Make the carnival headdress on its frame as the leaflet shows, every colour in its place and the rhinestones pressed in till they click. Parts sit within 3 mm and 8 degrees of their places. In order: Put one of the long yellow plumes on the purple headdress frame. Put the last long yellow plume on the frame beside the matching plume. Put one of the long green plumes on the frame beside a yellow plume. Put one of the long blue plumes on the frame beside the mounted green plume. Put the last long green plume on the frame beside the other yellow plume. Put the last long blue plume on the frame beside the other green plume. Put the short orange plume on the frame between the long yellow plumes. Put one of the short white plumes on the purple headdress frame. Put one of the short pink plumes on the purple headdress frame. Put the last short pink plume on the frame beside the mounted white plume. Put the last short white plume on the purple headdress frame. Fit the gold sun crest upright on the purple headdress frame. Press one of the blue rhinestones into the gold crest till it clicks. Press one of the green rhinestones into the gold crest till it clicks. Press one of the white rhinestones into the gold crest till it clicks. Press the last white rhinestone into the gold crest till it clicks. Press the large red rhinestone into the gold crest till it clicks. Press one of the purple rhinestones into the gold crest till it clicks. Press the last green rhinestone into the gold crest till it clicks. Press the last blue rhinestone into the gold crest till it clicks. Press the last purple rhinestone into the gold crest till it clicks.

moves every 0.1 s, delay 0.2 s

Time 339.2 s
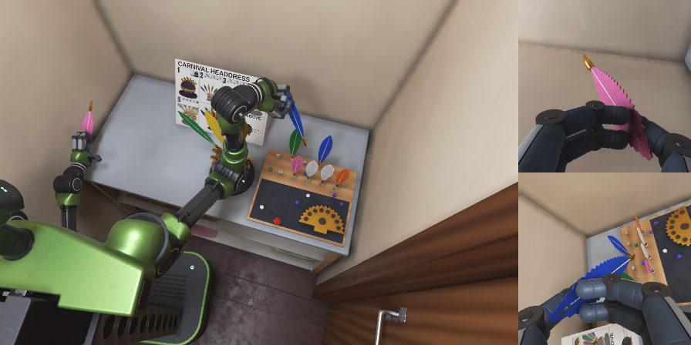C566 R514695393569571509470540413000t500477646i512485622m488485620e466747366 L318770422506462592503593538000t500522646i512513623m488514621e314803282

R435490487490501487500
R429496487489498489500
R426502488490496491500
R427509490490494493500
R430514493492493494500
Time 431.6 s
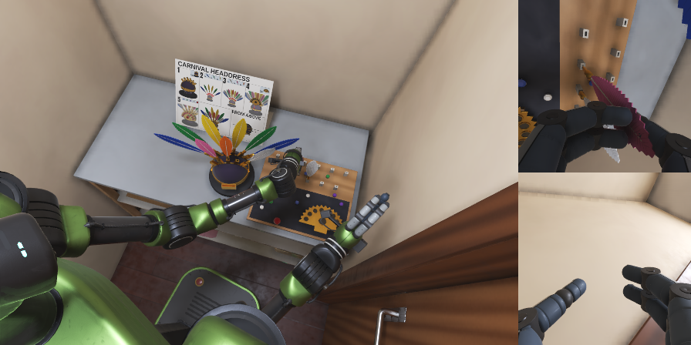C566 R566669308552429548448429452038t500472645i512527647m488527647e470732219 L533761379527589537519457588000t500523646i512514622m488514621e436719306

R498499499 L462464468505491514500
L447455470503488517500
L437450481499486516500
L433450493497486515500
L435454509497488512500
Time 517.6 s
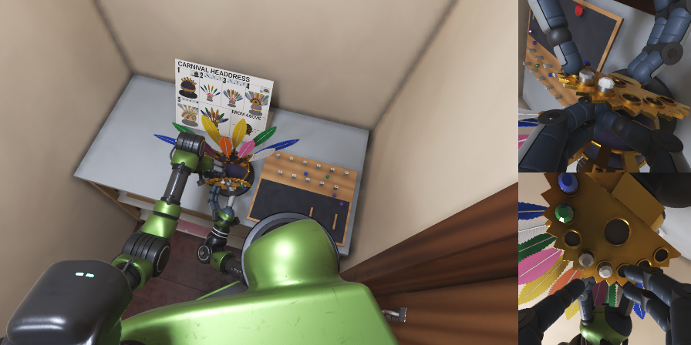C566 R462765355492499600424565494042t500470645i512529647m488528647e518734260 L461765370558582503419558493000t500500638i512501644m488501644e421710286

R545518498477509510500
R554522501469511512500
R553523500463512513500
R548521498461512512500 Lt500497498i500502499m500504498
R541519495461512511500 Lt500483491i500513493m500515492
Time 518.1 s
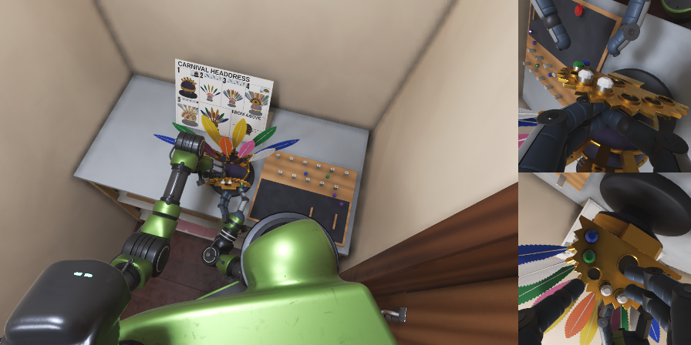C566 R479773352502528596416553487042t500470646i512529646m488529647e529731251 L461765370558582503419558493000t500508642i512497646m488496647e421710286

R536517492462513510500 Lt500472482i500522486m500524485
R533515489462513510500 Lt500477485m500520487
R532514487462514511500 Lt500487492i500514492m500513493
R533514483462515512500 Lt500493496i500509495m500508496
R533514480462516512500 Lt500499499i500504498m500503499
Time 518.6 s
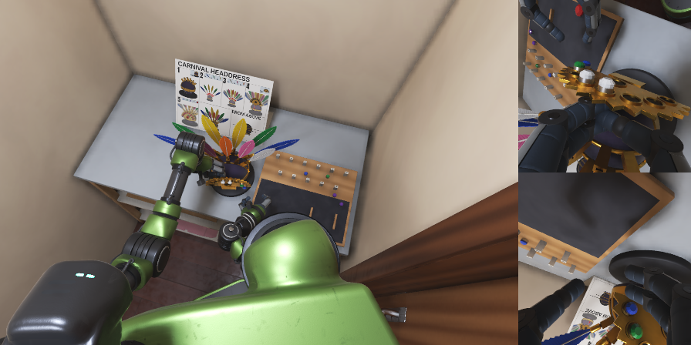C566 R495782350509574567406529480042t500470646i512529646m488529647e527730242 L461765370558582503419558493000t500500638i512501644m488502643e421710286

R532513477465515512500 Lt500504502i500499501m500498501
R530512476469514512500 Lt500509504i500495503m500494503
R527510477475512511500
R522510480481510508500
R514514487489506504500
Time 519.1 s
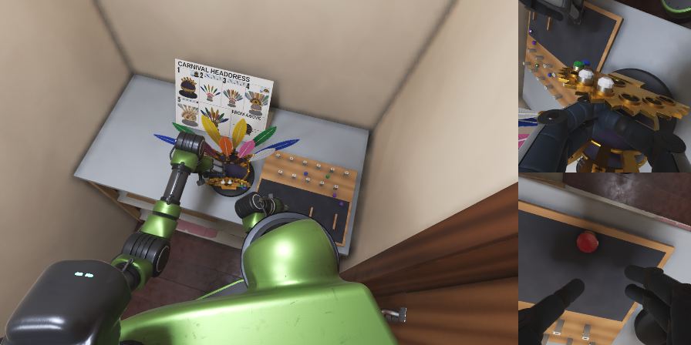C566 R511789339500599513400500496042t500470646i512529646m488529647e510733247 L461765370558582503419558493000t500504640i512499646m488499645e421710286

R506518493 Lt500496498i500503498m500504498
R501514498 Lt500482491i500514492m500515492
Lt500472482i500523485m500523485
Lt500477485i500521487m500520487
R499499498500500500500 Lt500486492i500514492m500513492
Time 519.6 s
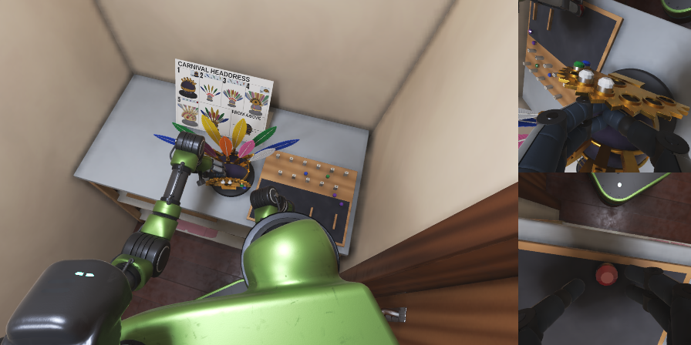C566 R516795335495600500400495503042t500470646i512529646m488529647e508733249 L461765370558582503419558493000t500503639i512500645m488500645e421710286

Lt500493496i500509495m500508496
R499500498 Lt500498499i500504498m500503499
R499506499 Lt500504502i500499501m500498502
R498511499 Lt500509504i500495503m500494503
R498511499
R499507499 Lt500507503
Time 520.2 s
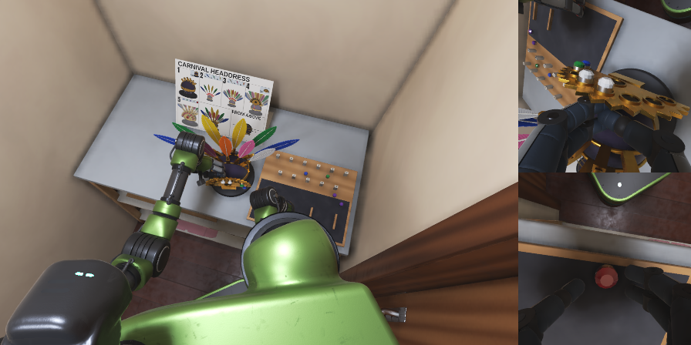C566 R515797335495600500400495503042t500470646i512529646m488529647e508733249 L461765370558582503419558493000t500503639i512499645m488499645e421710286

R499503499
Lt500496498i500503498m500504498
Lt500482491i500514492m500515492
Lt500472482i500522485m500524485
Lt500477485i500521487m500520487
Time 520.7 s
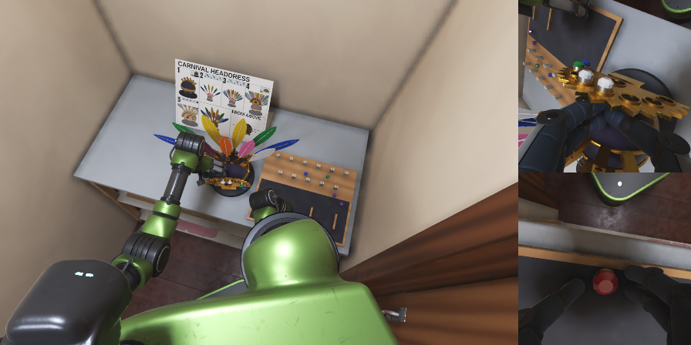C566 R515800335495600500400495503042t500470646i512529646m488529647e508733250 L461765370558582503419558493000t500507641i512498646m488497646e421710286

Rt500504500i500496500m500495500 Lt500486492i500514492m500513493
Rt500505500i500495500 Lt500493496i500509495m500508496
R500500499t500505500m500494500 Lt500498499i500504498m500503499
Rt500505500i500495500m500494500 Lt500504502i500499501m500499501
Rt500505500i500495500m500494500 Lt500509504i500495503m500494503
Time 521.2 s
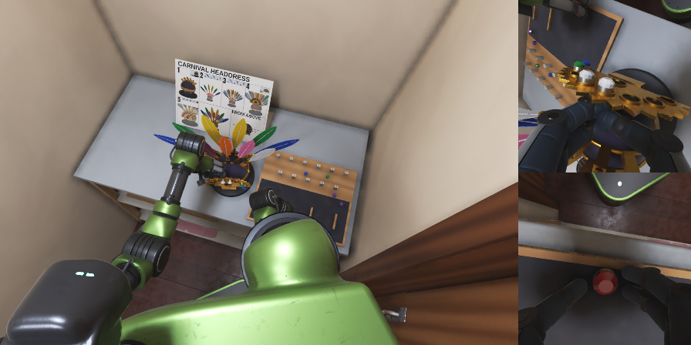C566 R515800335495600500400495503033t500474646i512525646m488524647e509733250 L461765370558582503419558493000t500501639i512500644m488501644e421710286

Rt500505500i500495500m500494500
Rt500505500i500495500m500494500
Rt500505500i500495500m500494500
Rt500500499i500495500m500499500 Lt500496498i500503498m500504498
Rt500499499i500498500m500500499 Lt500482491i500514492m500515492
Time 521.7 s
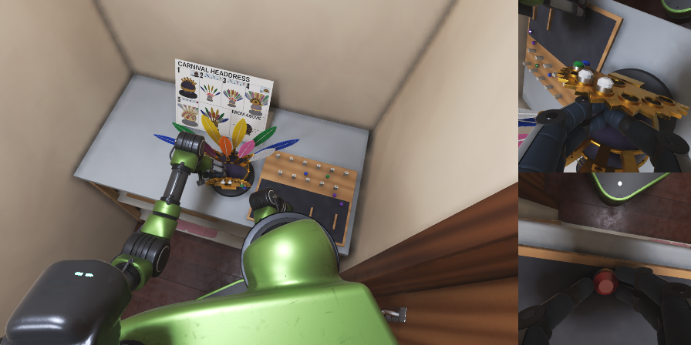C566 R515800335495600500400495503021t500480646i512519646m488518647e508733250 L461765370558582503419558493000t500509642i512497646m488496647e421710286

Rt500506498i500498499m500495498 Lt500472482i500523485m500524485
Rt500510497i500497498m500492497 Lt500477485i500521487m500520487
Ri500496498 Lt500486492i500514492m500513492
Rt500508498 Lt500493496i500509496m500508496
Ri500495499 Lt500498499i500504498m500503499
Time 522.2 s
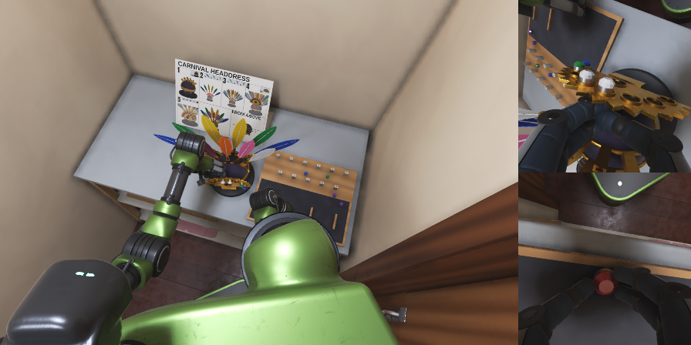C566 R515800335495600500400495503019t500481645i512518646m488517647e508733250 L461765370558582503419558493000t500500638i512501644m488502643e421710286

Lt500504502i500500501m500499502
L500500499t500509504i500495503m500494503
L503502501
R499497499 L507505503
R500494499 L509506503
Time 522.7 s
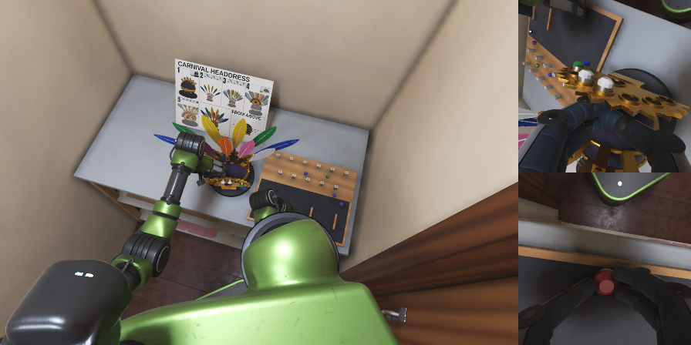C566 R515800335495600500400495503019t500482645i512518646m488517647e508733250 L461766370558582503419558493000t500505641i512498646m488497646e421710286

R500490499 L508506502t500496498i500504498m500504498
R501482497499500500500 L505504500t500482491i500515492m500515492
R500476498 L502502499t500472482i500524485m500524485
R492479504505501499500 Lt500476485i500520487m500520488
R481488511512501499500 Lt500486491i500513492m500513492
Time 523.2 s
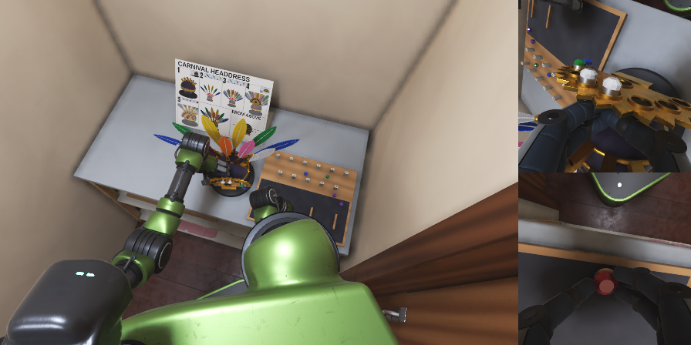C566 R515794335495600499400495503019t500482645i512518647m488517647e508733249 L465768371558582503419558493000t500501639i512501644m488501644e423708288

R468495517523502497500 Lt500493496i500508496m500508496
R459497521532502496500 Lt500498499i500503499m500503499
R456496519538501495500t500509497i500493497m500491497 Lt500503502i500499501m500499501
R456495516540500495500t500510497m500490497 Lt500509504i500494503m500494503
R458495512540499495500i500492497
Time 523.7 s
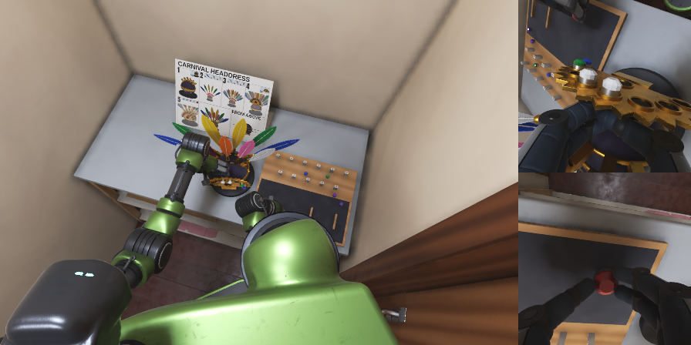C566 R504791342500596528400498504019t500482645i512518647m488517647e513732246 L465769371558582503419558493000t500502639i512501645m488500644e423708288

R459494510541499496500
R461493508541498497500
R461491507542497497500 Lt500489494i500509495m500509495
R461488506542496498500 Lt500476485i500520488m500520488
R461486504542495500500 Lt500472481i500524485m500524485
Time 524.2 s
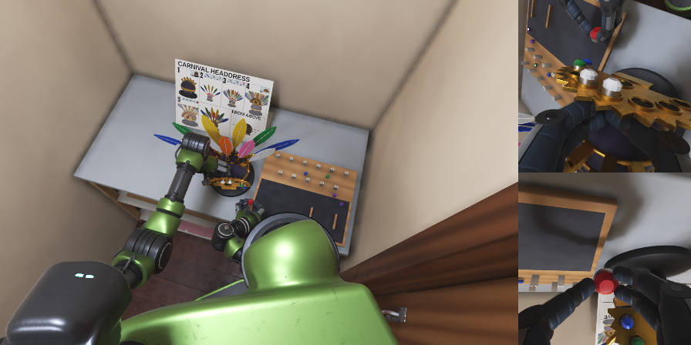C566 R485788349506557582400504504018t500482645i512517646m488517647e526731250 L465768371558582503419558493000t500507642i512497646m488497646e423708288

R464484504539495502500 Lt500482489i500516490m500517490
R468484503534495503500 Lt500490495i500510495m500510495
R474484505527496504500t500507498i500495499m500492498 Lt500496498i500505498m500505498
R480487506520497503500 Lt500501500i500500501m500500501
R489491512511499502500 Lt500507503i500496502m500496502
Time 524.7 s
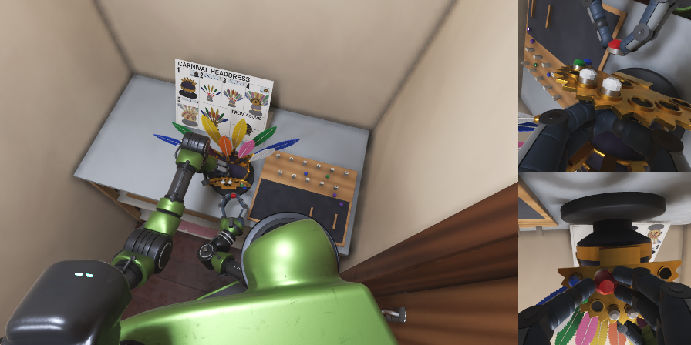C566 R470780352499504600400502499018t500482645i512517646m488517647e518734261 L465769371558582503419558493000t500500639i512501644m488501644e423708288

R496496516i500495498 Lt500509504i500494503m500494503
R500498513
Li500495502
Lt500502501i500499500m500499500
Lt500488495i500510495m500510495
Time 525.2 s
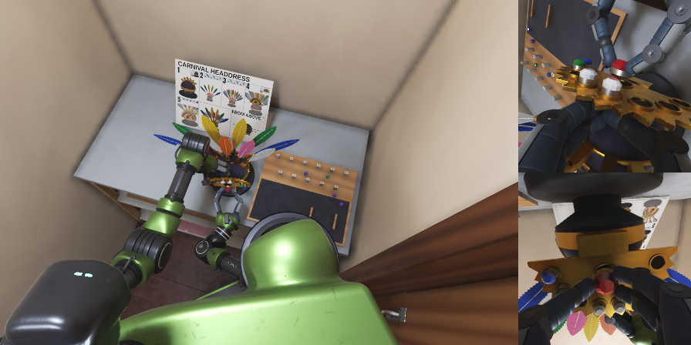C566 R467778357498495600400500498019t500482645i512517646m488517647e513735263 L465769371558582503419558493000t500509642i512496647m488495647e423708288

Lt500476486i500520488m500520488
Lt500472482i500524485m500524485
R499499501502498500500 L499499496t500481488i500517490m500517490
R498499503503497500500 L499499494t500490494i500510494m500510494
R498499504503497499500 L499499493t500496497i500505497m500505497
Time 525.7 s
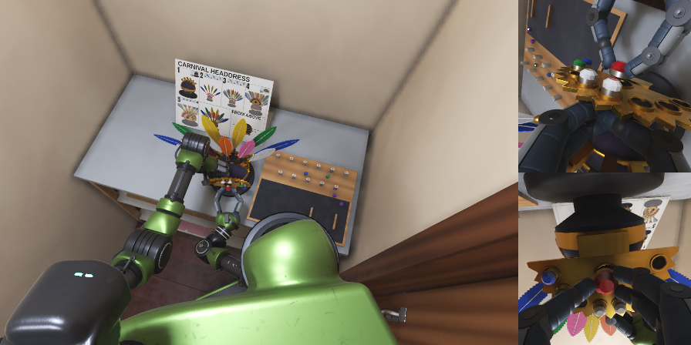C566 R467778357498495600400500498019t500482645i512517646m488517647e513735263 L465768371558582503419558493000t500500638i512502644m488502643e423708288

R499499503 Lt500501500i500501500m500501500
R500499502 Lt500506503i500496502m500496502
R500499501 L500499497t500508504i500494503m500494503
hold
Lt500507503
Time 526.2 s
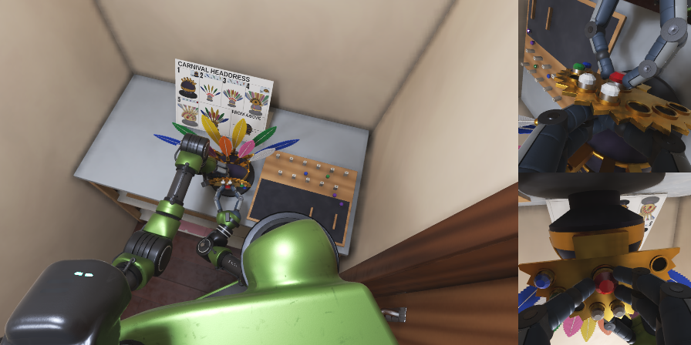C566 R467778359495492600400501495019t500482645i512517646m488517647e512735263 L464768370558582503419558493000t500503640i512499645m488499645e423709286

hold
Lm500500501
Lt500490494i500506497m500510495
Rt500505498i500496499m500494498 Lt500477486i500516490m500520488
Rt500502499i500499499m500498499 Lt500473481i500521486m500524484
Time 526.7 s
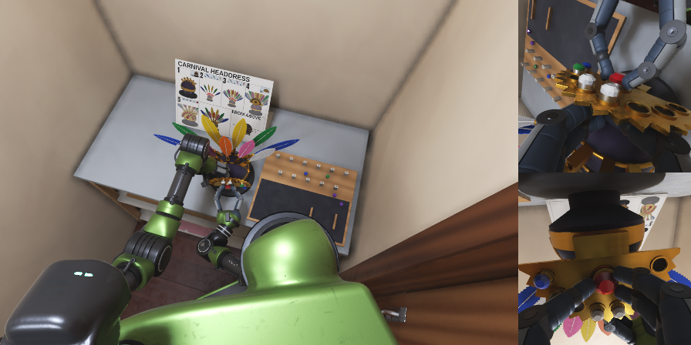C566 R467778359495492600400501495019t500482645i512517646m488517647e512735263 L464768370558582503419558493000t500508641i512498646m488497646e423709286

Rt500499500i500501500m500501500 Lt500482489i500516490m500517490
Rt500498500i500502500m500502500 Lt500491495i500511495m500510495
Rt500497500i500503500m500503500 Lt500497499i500506498m500505498
Rt500496500i500504500m500504500 Lt500502501i500501500m500501500
Rt500496500i500505500m500505499 Lt500508503i500496502m500496502
Ri500503500 Lt500510504i500494503m500494503
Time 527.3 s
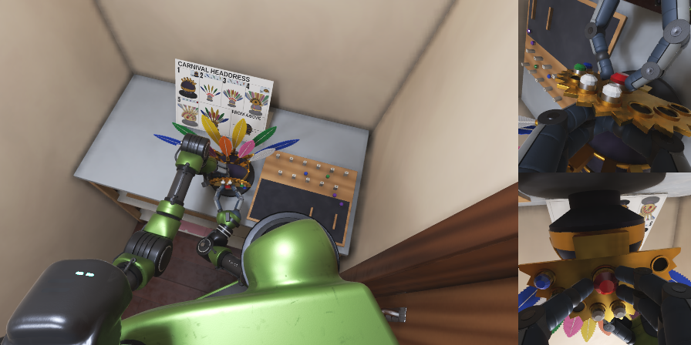C566 R467778359495492600400501495023t500479645i512520646m488519647e512735263 L465768370558582503419558493000t500500638i512500644m488502643e423709286

hold
hold
Rm500499500 Lt500502502i500497501
R500499497m500499500 Lt500488495i500508496m500509495
R500499496 Lt500475486i500518489m500520488
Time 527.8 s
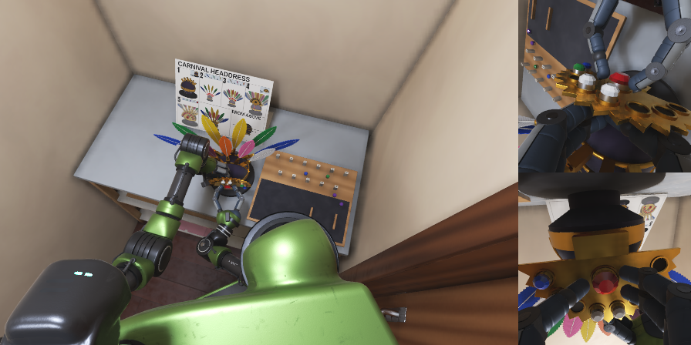C566 R467778360495492600400501495032t500475645i512524646m488524646e512735263 L464768370558582503419558493000t500510642i512497646m488496646e423709286

R500499494 Lt500472481i500523485m500524485
R499499494 Lt500482488i500517489m500517490
Lt500491495i500512494m500510495
Lt500497498i500506497m500505498
Lt500502501i500502499m500501500
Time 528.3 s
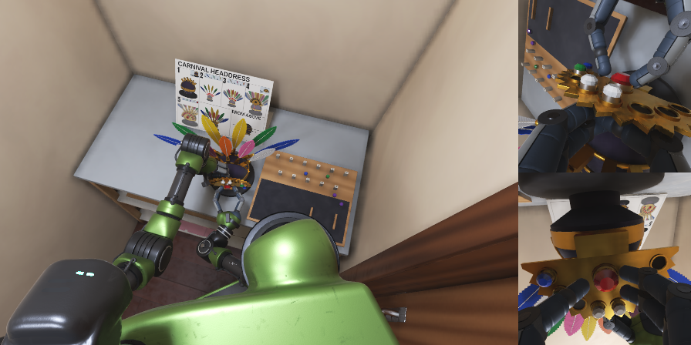C566 R467778358495492600400501495031t500475645i512524646m488523646e513735263 L465768370558582503419558493000t500499638i512501644m488502643e423709286

Lt500507503i500497501m500496502
Lt500509504i500495503m500494503
Rt500504500i500497500m500496500 Lm500494503
Rt500505500i500496500
Rt500505500i500496500m500495500
Rt500505500i500496500m500495500 Lt500490495i500507496m500509495
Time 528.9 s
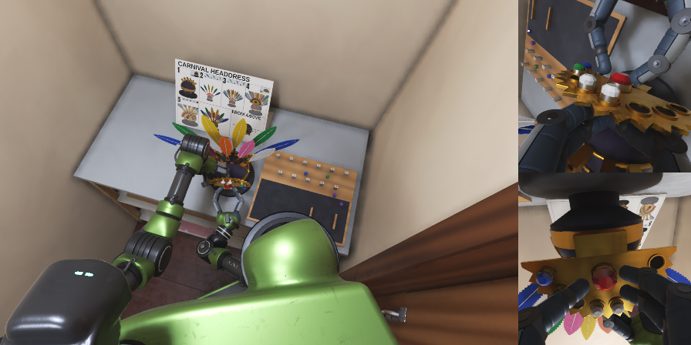C566 R467778358495492600400501495028t500477645i512522646m488521646e513735263 L464768370558582503419558493000t500508641i512497646m488496647e423709286

Rt500505500i500496500m500495500 Lt500478488i500516490m500518489
Rt500505500i500496500m500495500 Lt500475485i500520488m500521487
Rt500505500i500496500m500495500 Lt500485491i500515491m500514492
Rt500499500i500496500m500495500 Lt500493496i500509495m500508496
Rt500499500i500499501m500500499 Lt500499500i500504498m500503499
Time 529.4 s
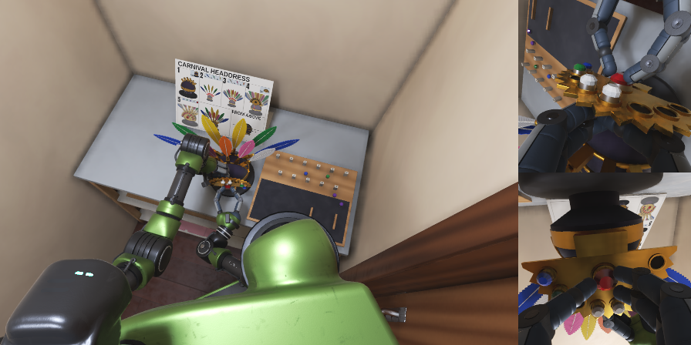C566 R467778358495492600400501495015t500484646i512516646m488515647e513735263 L465768370558582503419558493000t500500638i512500644m488501644e423709286

Rt500512495i500492497m500491496 Lt500505503i500499501m500499502
Rt500525488i500484493m500483492 Lt500509504i500496502m500495503
Rt500531482i500478489m500477489
hold
Rt500527484
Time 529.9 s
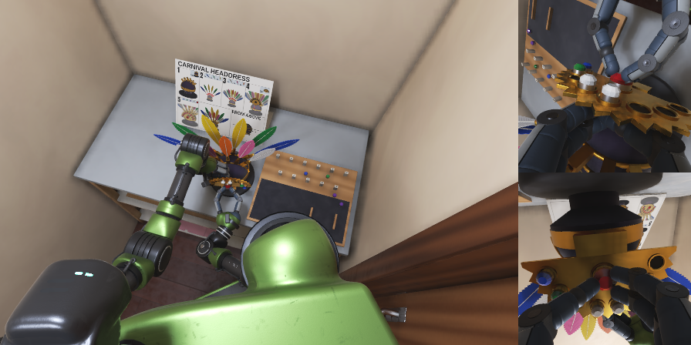C566 R467778358495492600400501495009t500488644i512515647m488513646e513735263 L464768370558582503419558493000t500504640i512498646m488498646e423709286

Rm500476488 Lt500491496i500506497m500508496
R499500500 Lt500479488i500515491m500517490
Lt500475484i500520488m500521487
R500499501 Lt500484491i500514492m500514492
R500499502 L499500497t500493497i500509496m500508496
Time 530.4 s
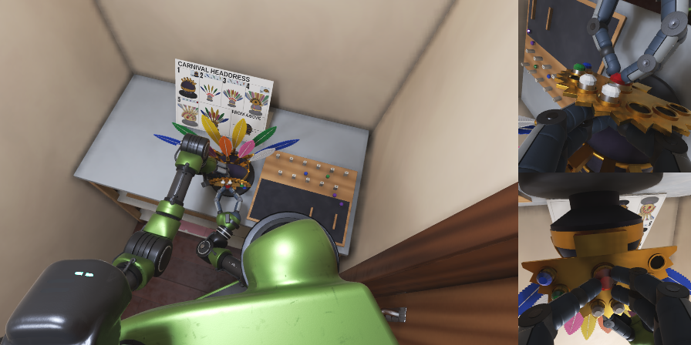C566 R467778358495492600400501495009t500488644i512515647m488514647e513735263 L465768370558582503419558493000t500502639i512500645m488501644e423709286

Lt500499500i500504498m500503499
R499499503 L499500496t500505503i500499501m500498502
L499500496t500503502i500501500m500499500
Lt500491496i500510495m500509495
Lt500481489i500518489m500518489
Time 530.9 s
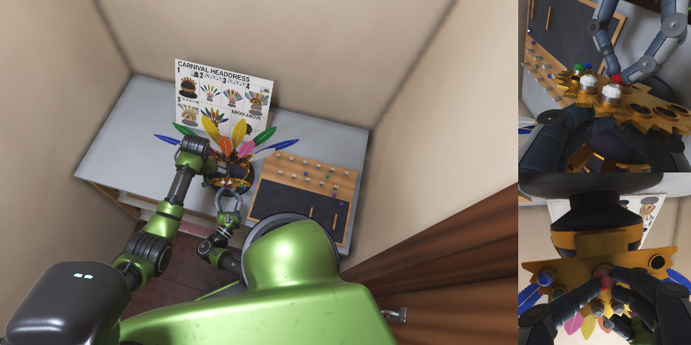C566 R467778358495492600400501495009t500488644i512515647m488514647e513735263 L464768369558582503419558493000t500503640i512499646m488499645e423710286

Lt500481488i500519488m500518489
Lt500483489m500518489
L499500496i500519489
R499499505 L499500494
R499499507 L499500492
R499499509 L499501491t500483490
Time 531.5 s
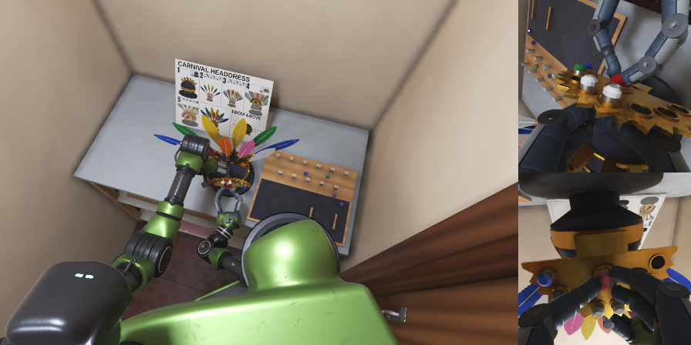C566 R467778358495492600400501495009t500489643i512515647m488514647e513735263 L465768369558582503419558493000t500499639i512500645m488501644e423710286

R499499509 L499501490
R499499509 L499501490i500519488
hold
L499501490
hold
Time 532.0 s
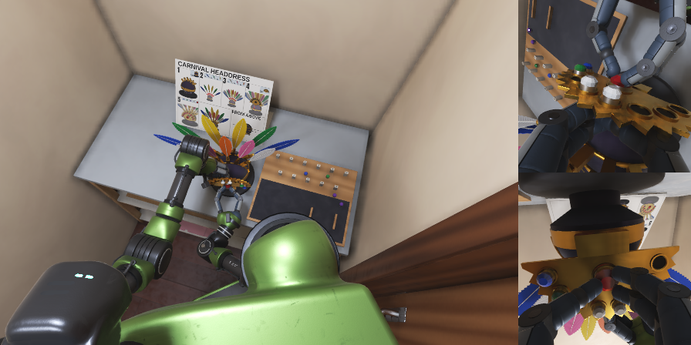C566 R467778359495491599400502495009t500489643i512516647m488515647e513735263 L465768369558582504419558493000t500499639i512500645m488501644e423711285

R498499506 L499501493
R498500503 L499501496
R498500501 L499501499
R498500499 L499500500
L499500500
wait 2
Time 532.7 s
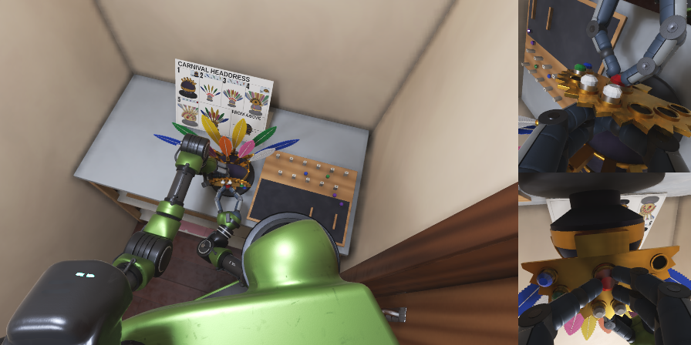C566 R467777359495491600400501495009t500489643i512516647m488515647e512735263 L465768370558582503419558493000t500498639i512500645m488501644e423709286

hold
Rt500523488i500478490m500478490
R498500498t500511495i500488495m500488495
Rt500496501i500500499m500501499 Lt500485491i500517490m500516491
R499500497t500490502i500504500m500506500 Lt500491495i500512494m500511494
R499500494t500489502i500505500m500507500 Lt500496498i500507496m500506497
R499499490t500490502 Lt500502501i500502499m500502499
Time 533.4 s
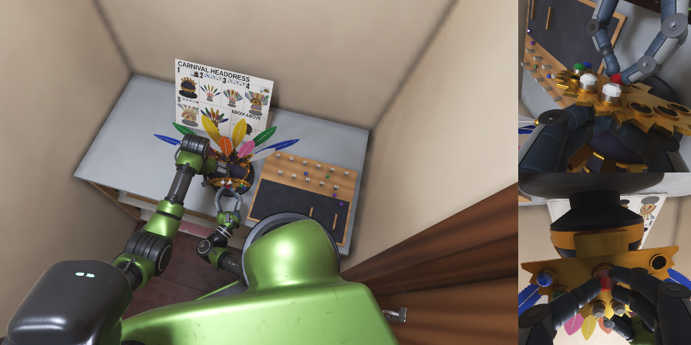C566 R467778358495492600400501495011t500487644i512515646m488514646e512735263 L465768370558582503419558493000t500499639i512500645m488501644e423709286

R499499484t500497501m500502500 Lt500508503i500498501m500497501
R500501479500500501500t500501500 Lt500508503i500497501m500497501
R512506483497501502500 Lm500497501
R528511490492503503500 L500499499
R548516498484506502500 Lt500506503
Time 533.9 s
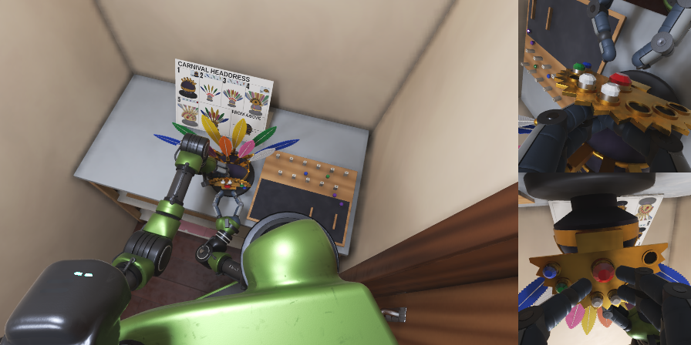C566 R467779352495493600400500495025t500478645i512520646m488520647e516734262 L464768370558582503419558493000t500502640i512498646m488498645e423709286

R562519503477508501500 Lt500507503
R567518506472511499500
R565515507470512498500 Li500497501m500497501
R560511508469512497500
R556508508469512498500
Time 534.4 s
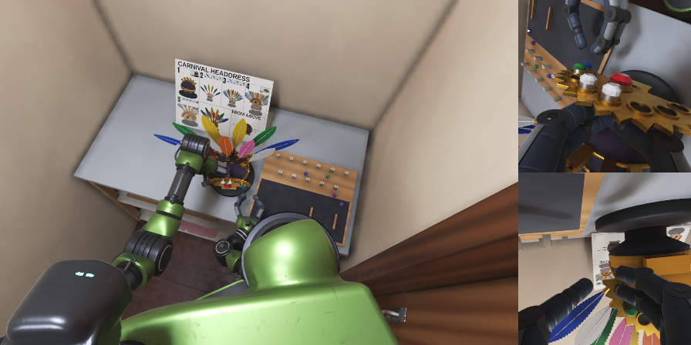C566 R493787354508526596400500509025t500479645i512520646m488520647e526731249 L465768370558582503419558493000t500503641i512498646m488498645e423709286

R555504508469512499500
R554503508470511501500 Lt500506502
R555501508471510502500
R556500507471510504500 Lt500490495i500508496m500508496
R558499506472509506500 Lt500479489i500517491m500517491
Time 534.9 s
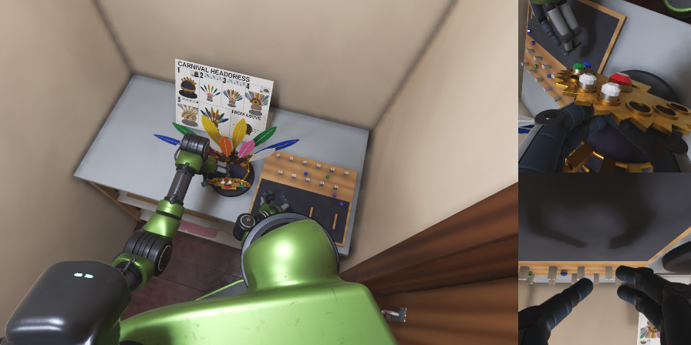C566 R516791357522563574403507522025t500479645i512520646m488520647e518731242 L464768370558582503419558493000t500509643i512496646m488496646e423709286

R561499505473509508500 Lt500476485i500521488m500521488
R565498503473507510500 Lt500484491i500514492m500514492
R570497500474506512500 Lt500493496i500508496m500508496
R575496497475504514500 Lt500499500i500503499m500503499
R578496494477502515500 Lt500505502i500498501m500498501
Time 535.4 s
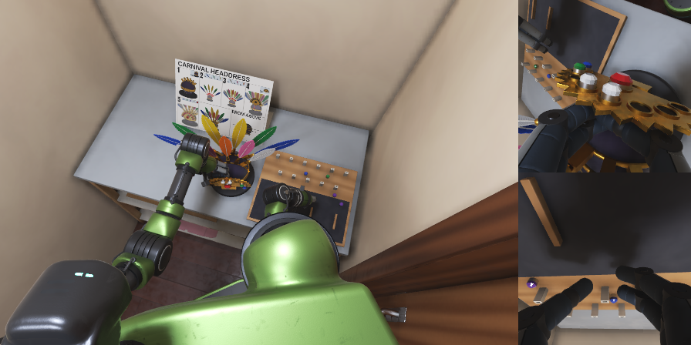C566 R543792358519590539405507530025t500479645i512520646m488520647e506734254 L465768370558582503419558493000t500501639i512500644m488501644e423709286

R575497492480499515500 Lt500508503i500496502m500495502
R567497491483498514500 Li500496502
R554498491487497511500
R540499491491497508500
R522507493 Lt500490496i500508496m500508497
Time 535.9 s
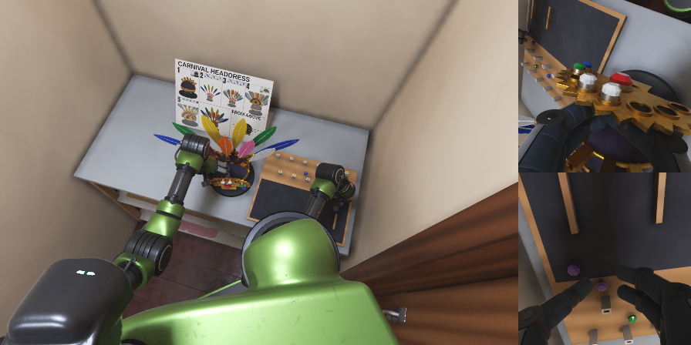C566 R574791355497600508405495530025t500479645i512520646m488520647e514734279 L465768370558582503419558493000t500508642i512497647m488496646e423709286

R508513496 Lt500479489i500517490m500517491
R500512499 Lt500475484i500521487m500521487
Lt500484491i500514492m500514492
Lt500493496i500508496m500508496
Lt500499500i500503499m500503499
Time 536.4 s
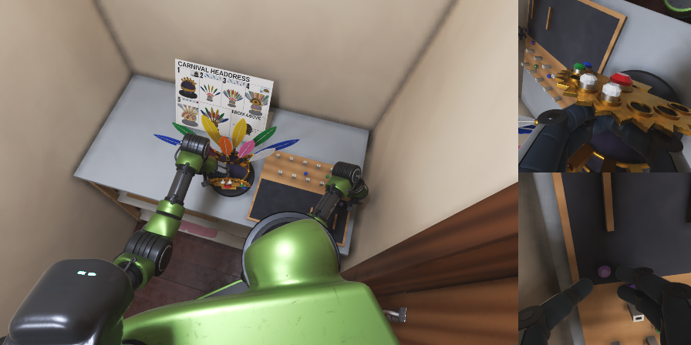C566 R582795354492600502405491529025t500479645i512520646m488520647e520732286 L465768370558582503419558493000t500500639i512501644m488501644e423709286

Lt500505502i500498501m500498501
R500500498t500504500i500496500m500496500 Lt500508503i500495502m500495502
R499505499t500505500i500495500m500495500 Lt500507503m500496502
R499509499t500505500m500495500
R499509499t500505500i500495500m500495500
R500505499t500505500i500495500m500495500 Lt500490496i500508497m500508496
